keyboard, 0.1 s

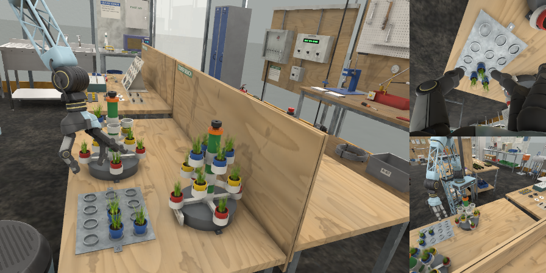R -348 461 811, 20 96 -17, 66 -1 75, 59, tips 0 -42 176, 30 125 157, 0 40 178, -30 125 157. Camera 1408, 4 37 93, 99 -10 0

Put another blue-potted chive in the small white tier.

> d19 f16 s8 e5
